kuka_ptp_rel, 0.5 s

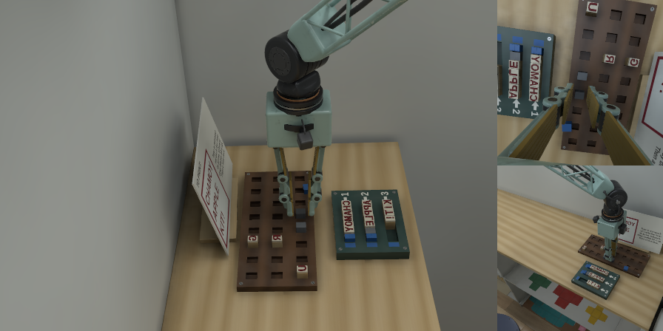R joints -47 48 86 0 47 46, 635 642 941, -1 0 -100, 0 100 0, 29. Torso joints 145. Base. Camera -440 648 1850, 80 7 -60, 4 -100 -6

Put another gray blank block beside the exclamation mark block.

PTP_REL {A1 0.00, A2 0.53, A3 0.26, A4 0.00, A5 -0.82, A6 -0.01}
